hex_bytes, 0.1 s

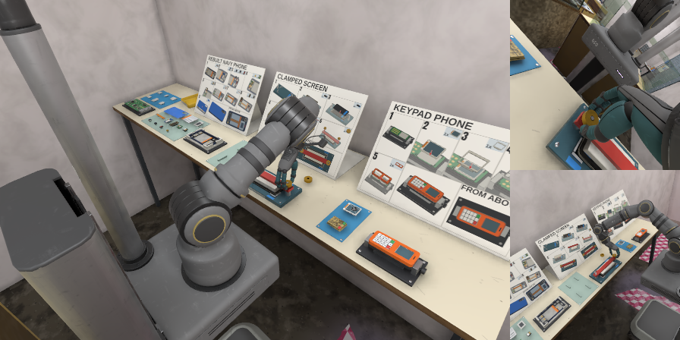R 50 615 759, 0 100 0, -68 0 -73, 29, tips 13 19 104, 20 60 105, 6 61 106. Base. Camera 680, -5 59 81, 100 9 0

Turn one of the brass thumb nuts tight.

7FC7FF7FA7FD802562863800800800800800800800800800800800800
